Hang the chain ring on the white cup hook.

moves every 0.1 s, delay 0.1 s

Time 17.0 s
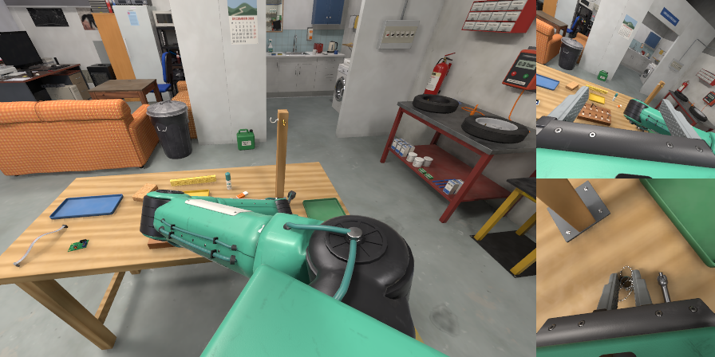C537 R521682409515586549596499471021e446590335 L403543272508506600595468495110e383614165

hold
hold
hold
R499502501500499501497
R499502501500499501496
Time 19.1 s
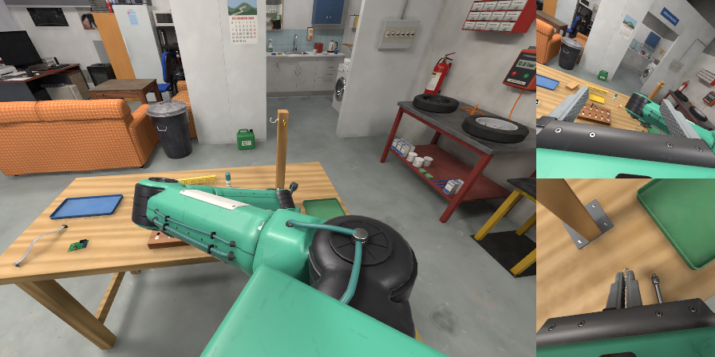C537 R522673408515586549596500471026e445584335 L403543272508506600595468495110e383614165

R500510500
R500510499500499500500
R499509499
hold
hold
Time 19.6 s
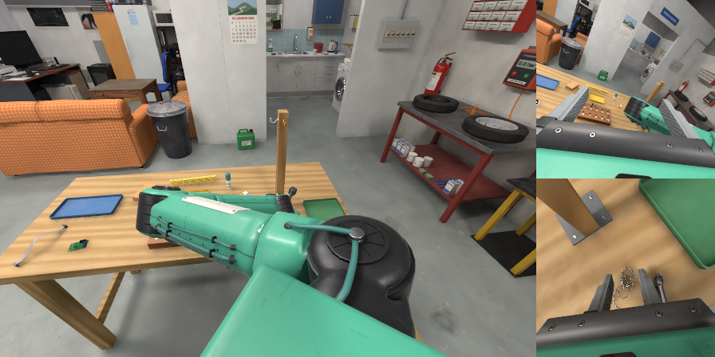C537 R521678408515586549596500472038e445588334 L403543272508506600595468495110e383614165

R501499499
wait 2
Re499511492
Re498526482
R501500499e499534476
Re502536476
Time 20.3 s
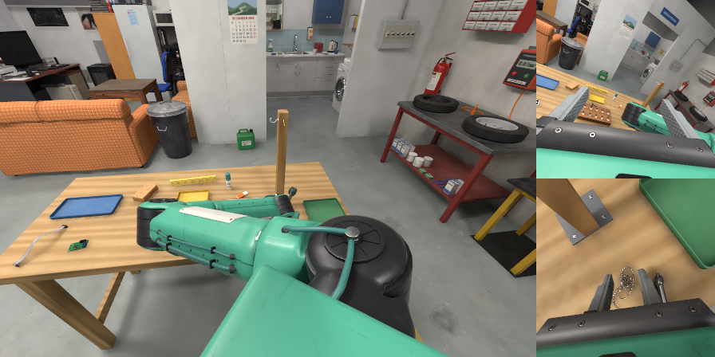C537 R521678408514586549596500472038e445593330 L403543272508506600595468495110e383614164

R501500499e504536476
Re506536476
R500500499500500500500e509535476
R501500499500501500500e510531479
R501500499500507501500e504513489
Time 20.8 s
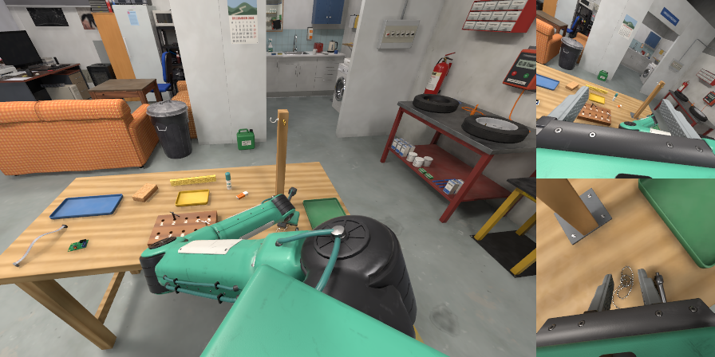C537 R521678408515586549596500471038e449616316 L403543272508506600595468495110e383614165

R502500500500514501500
R501499501501517500500
R502500500501517500500
R502500499500518500500
R502500499500518500500
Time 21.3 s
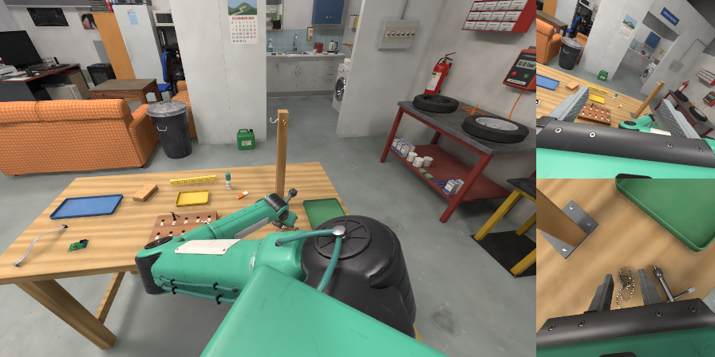C537 R522678408528586543583501444038e446608318 L403543272508506600595468495110e383614165

R502500499500518501500
R502500499500517501500
R501500500500517500500e498486509
R502500499500518500500
R502500498500518500500
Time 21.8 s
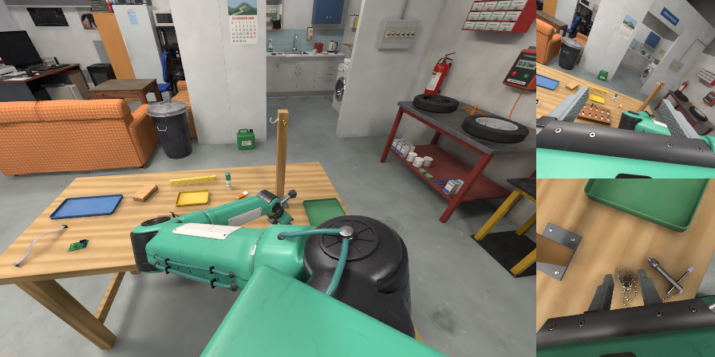C537 R523679408540586532560502420038e444600324 L403543272508506600595468495110e383614164

R502500498500518500500
R502501498500517500500
R501501498501516501500
R501504498500510501500
R500507499500504500500
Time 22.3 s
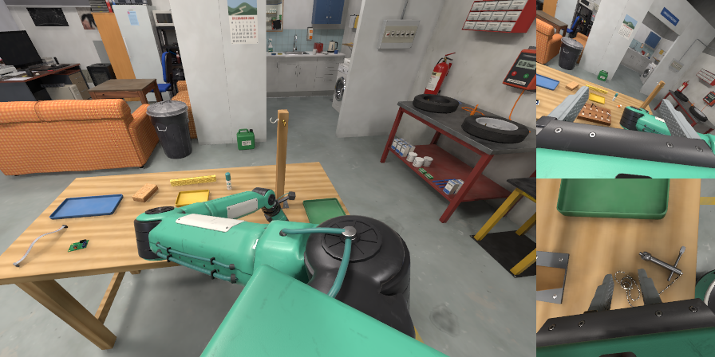C537 R523680408547586521536503407038e445597327 L403543272508506600595468495110e383614164

R500509500
R500508500
R501505499
hold
hold
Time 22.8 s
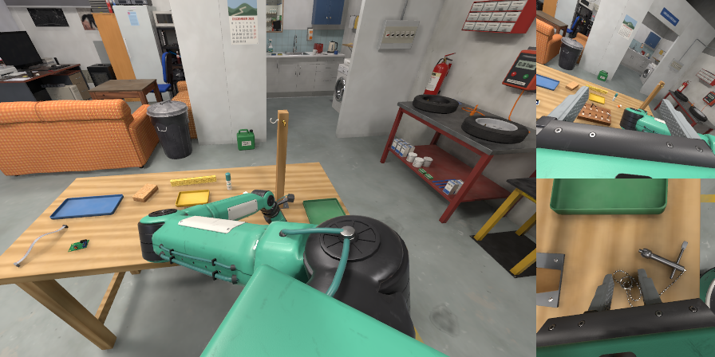C537 R523682408548585520535502406038e446600328 L403543272508506600595468495110e383614165

hold
R501502499500500501497
R501500499
R500501500500500501497
R500502500
R501503500501500501497
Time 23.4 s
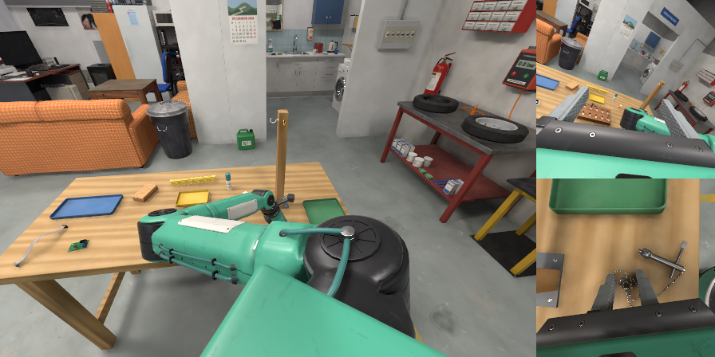C537 R523682408548586520535502406032e446599328 L403543272508506600595468495110e383614165

hold
R500503501500500500497
hold
R500503502501499501497
R500503502501499501500
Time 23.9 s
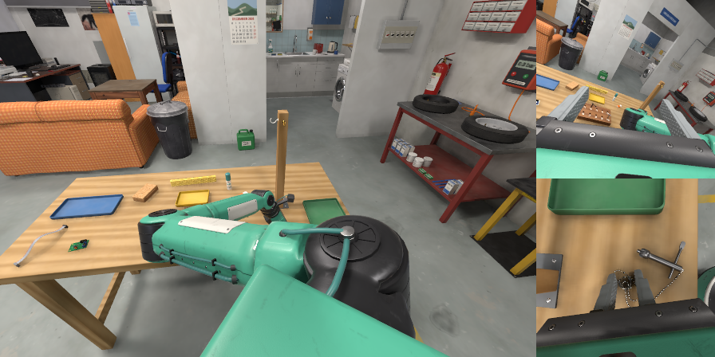C537 R523682408548585519535502406025e446599328 L403543272507506600595468495110e383614165

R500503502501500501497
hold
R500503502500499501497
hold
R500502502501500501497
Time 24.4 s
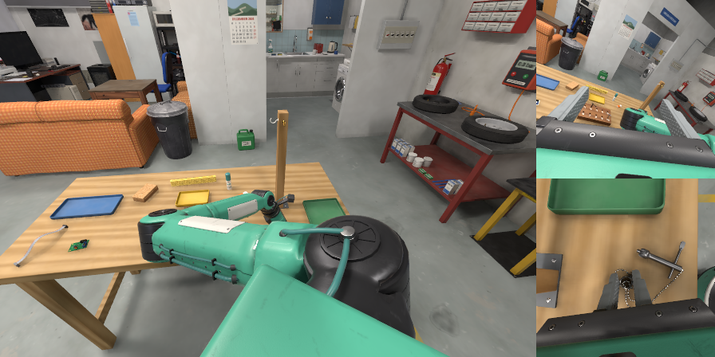C537 R523682408548586519535502406021e446599328 L403543272508506600595468495110e383614165

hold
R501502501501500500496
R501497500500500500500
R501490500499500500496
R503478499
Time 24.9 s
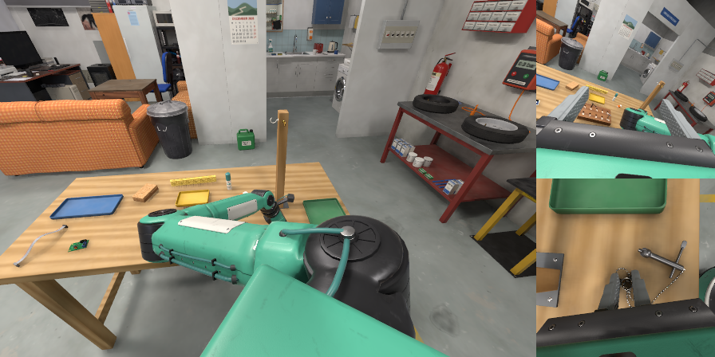C537 R523682408548586519535502406019e446598328 L403543272508506600595468495110e383614165

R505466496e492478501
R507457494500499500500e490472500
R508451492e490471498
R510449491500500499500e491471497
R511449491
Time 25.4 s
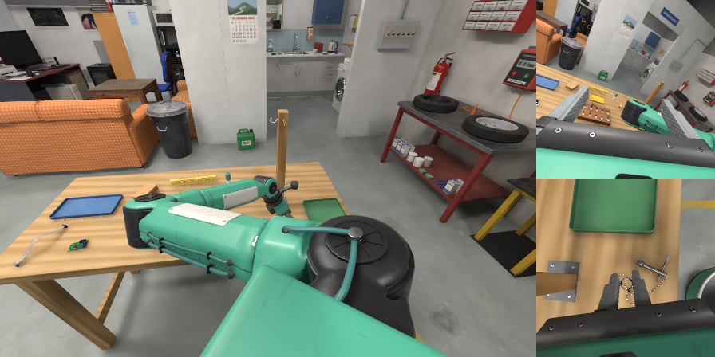C537 R525661405548586520536501407019e441583327 L403543272508506600595468495110e383614165

R512449490500499499500
R511449490
R511449491500499499500
R511449492
R510448493500500499500
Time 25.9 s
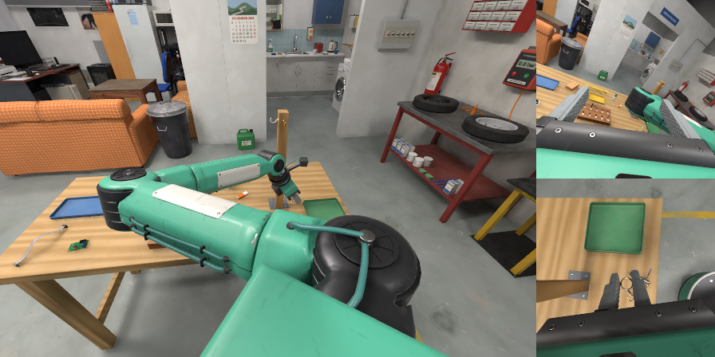C537 R531634400548585521537501407019e438568326 L403543272508506600595468495110e383614165

R508448494500499499500
R506449496500499499500e499473496
R505449499501499499500e500473496
R502449502e501474496
R499448505500500499500e501479497
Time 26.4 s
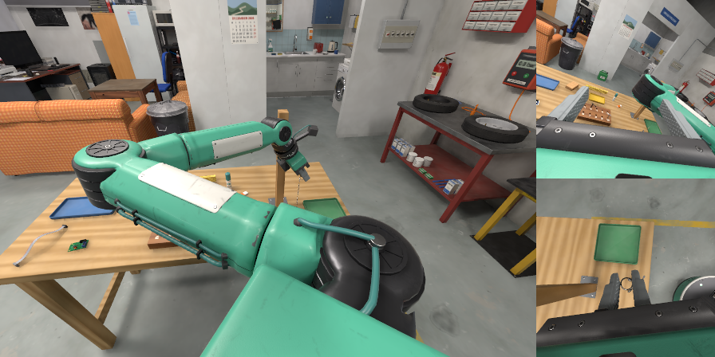C537 R534606399549584522539501408019e438552324 L403543272508506600595468495110e383614165

R494448510500499498500e501481496
R490449514
R485453519
R482459524501499499500
R477469526
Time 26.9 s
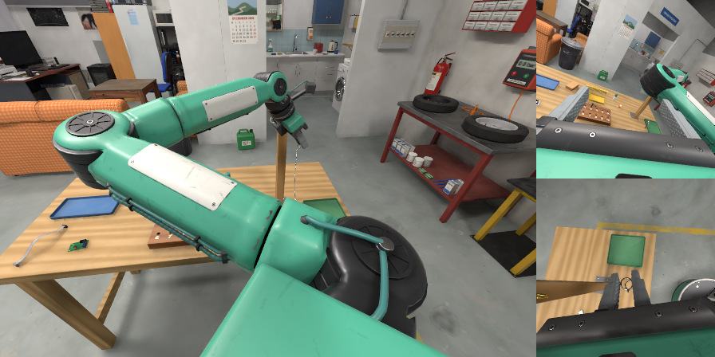C537 R528579406550583522540501408019e440543325 L403543272508506600595468495110e383614165

R472478525
R468483523500499500500
R467485522
R468490521501499500500
R470495520501499499500
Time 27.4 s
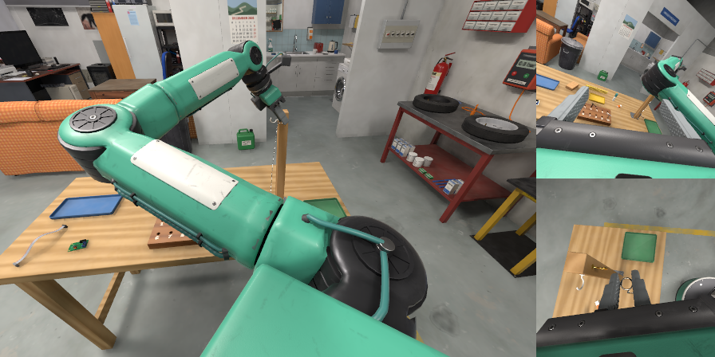C537 R511569420551583523541500409019e441543326 L403543272507506600595468495110e383614165

R475499521
R481499524501499500500e506501512
R489499526
R494499526
R498500518500499500500
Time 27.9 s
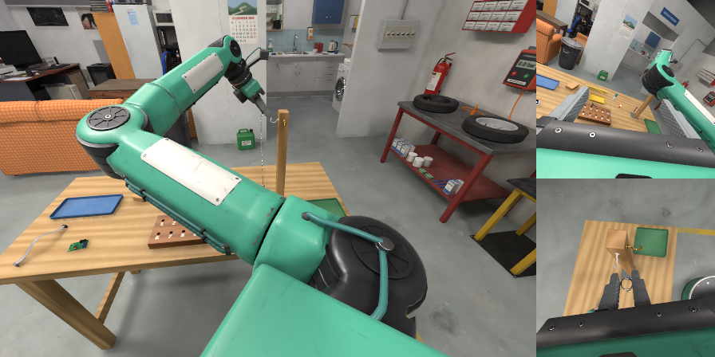C537 R500568431552582525542501409019e443544331 L403543272508506600595468495110e383614164

hold
hold
hold
hold
hold
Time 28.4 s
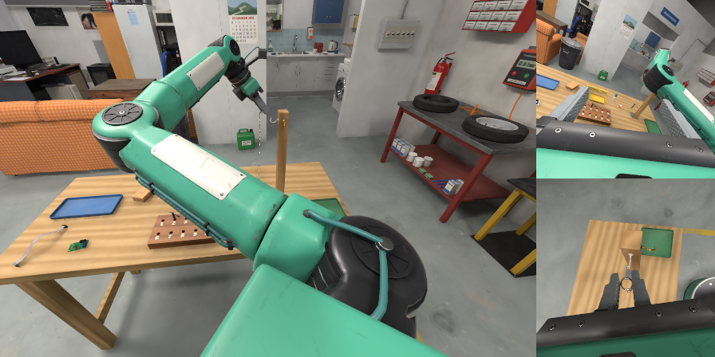C537 R499569436552582525543501410019e445545335 L403543272507506600595468495110e383614165

hold
hold
hold
hold
hold
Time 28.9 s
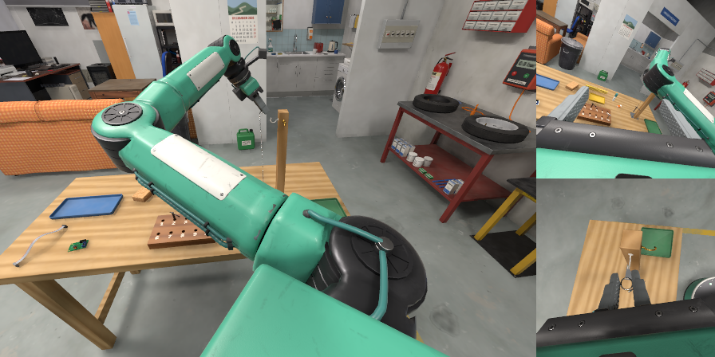C537 R499569436552582525543501410019e445544335 L403543272508506600595468495110e383614164

hold
hold
hold
hold
hold
